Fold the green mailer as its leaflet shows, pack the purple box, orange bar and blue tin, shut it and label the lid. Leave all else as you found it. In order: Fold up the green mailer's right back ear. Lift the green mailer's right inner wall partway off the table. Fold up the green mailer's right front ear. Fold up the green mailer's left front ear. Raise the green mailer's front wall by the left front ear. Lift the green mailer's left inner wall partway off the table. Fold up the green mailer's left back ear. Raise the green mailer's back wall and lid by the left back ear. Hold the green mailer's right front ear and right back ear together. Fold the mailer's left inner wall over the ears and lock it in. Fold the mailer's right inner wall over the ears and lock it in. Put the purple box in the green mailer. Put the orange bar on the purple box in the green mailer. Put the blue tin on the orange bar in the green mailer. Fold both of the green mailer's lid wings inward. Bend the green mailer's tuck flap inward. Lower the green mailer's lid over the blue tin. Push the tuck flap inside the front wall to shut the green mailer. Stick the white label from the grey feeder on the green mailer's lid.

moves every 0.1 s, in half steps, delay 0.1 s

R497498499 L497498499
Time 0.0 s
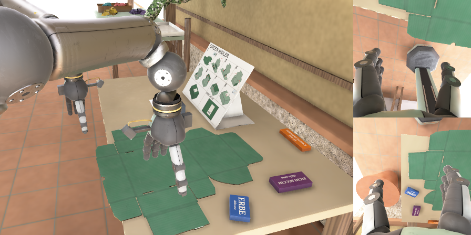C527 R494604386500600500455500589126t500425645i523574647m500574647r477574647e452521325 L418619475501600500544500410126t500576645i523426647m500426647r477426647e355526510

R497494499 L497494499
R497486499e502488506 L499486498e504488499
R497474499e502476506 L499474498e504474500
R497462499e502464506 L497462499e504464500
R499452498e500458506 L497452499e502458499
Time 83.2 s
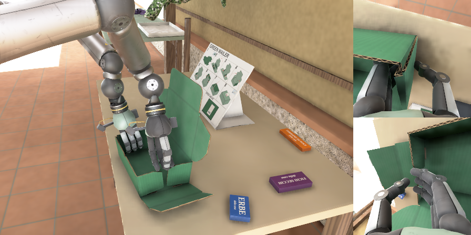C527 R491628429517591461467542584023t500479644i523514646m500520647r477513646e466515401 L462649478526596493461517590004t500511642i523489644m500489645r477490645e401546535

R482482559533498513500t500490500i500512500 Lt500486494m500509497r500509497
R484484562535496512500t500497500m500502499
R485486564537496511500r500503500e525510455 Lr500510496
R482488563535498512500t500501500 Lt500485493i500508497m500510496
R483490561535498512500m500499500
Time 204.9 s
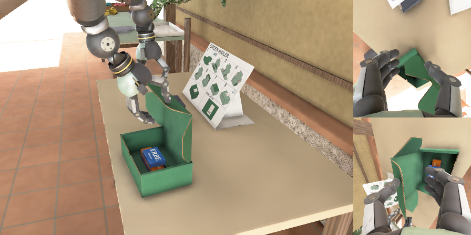C527 R487588433549584523427554458055t500463645i523536646m500536647r477536646e463489355 L480597507514599490593483468055t500537644i523464647m500464646r477464647e397503523

R536490428478476515500e498504430 L497498499
R536496438480476514500e499506453
R541502458484472515500
R546510475489470515500
R548520492493470516500e520538496
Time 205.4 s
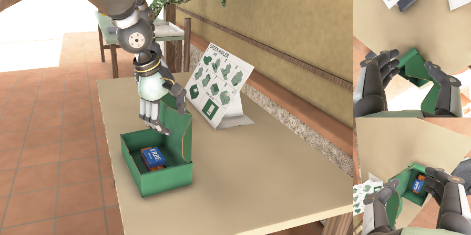C527 R499587415529594516435532430056t500462645i523536646m500536647r477536646e463491337 L480597507515598489592483466055t500537644i523464647m500464646r477464647e397504523

R550524502495468515500e525546509
R550526508497468514500e526542526 L497498499
R555528513497466514500e526544539
R553528515498466516500e524542555
R548526513497470514500e521538563
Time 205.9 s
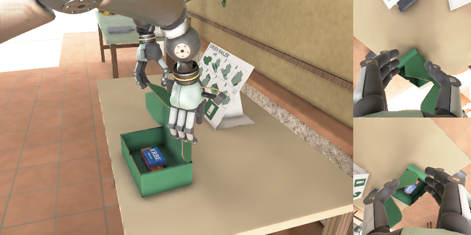C527 R512594416511598518453521414056t500462645i523536646m500536647r477536646e469500341 L480597507514598489592483466055t500537644i523464647m500464646r477464647e397504523

R529514508499482507500
hold
hold
hold
hold
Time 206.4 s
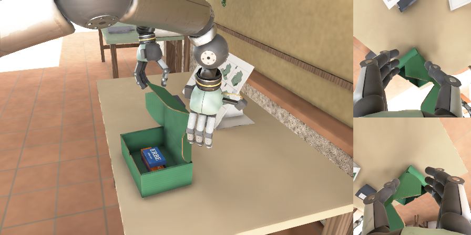C527 R518598418502598518465517408056t500462645i523536646m500536647r477536646e471505348 L480597507514598489592483466055t500537644i523464647m500464646r477464647e397504523

hold
R500500500
R500500500 L498500501
R499498498
hold
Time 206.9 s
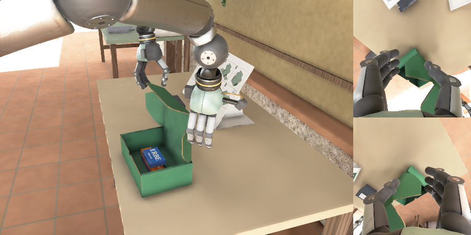C527 R519598418502598518465517408056t500462645i523536646m500536647r477536646e471505349 L480597507514598489592483466055t500537644i523464647m500464646r477464647e397504523

hold
hold
R505518535497502508500 L535516484499504507500
R508534568494502513500 L565532468496508512500
R489532558 L545532456497506508500
R462516528501502497500 L504516451499502498500
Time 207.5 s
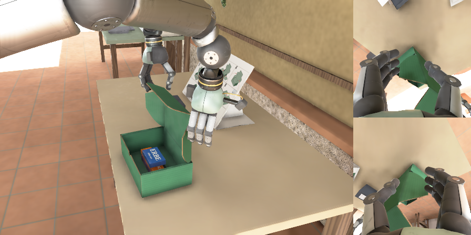C527 R520602427496599515463513408056t500462645i523536646m500536647r477536646e472510363 L488602502508599487592487463055t500537644i523464647m500464646r477464647e409508513

R441500508504502490500 L470500447503500492500
R434494507504500490500 L461494446504500490500
R439500516505500491500 L468502448504500488500
R449510523504500490500 L478510451503500490500
R457518521506500487500 L483516453504500488500
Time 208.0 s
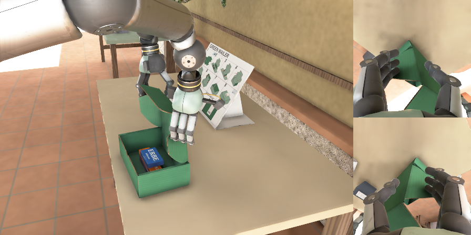C527 R507603431503598518464518409056t500462645i523536646m500536647r477537646e472509355 L483603490515598490591482462055t500537644i523464647m500464646r477463647e404507518

R458520514508500482500 L483520457508500482500
R455524501512500476500 L471524464512500476500
R454530488514500471500 L459530473512500470500
R457534485515500468500r500498501 L458534480513500467500
R464540484515500466500 L462540485513500467500r500502500
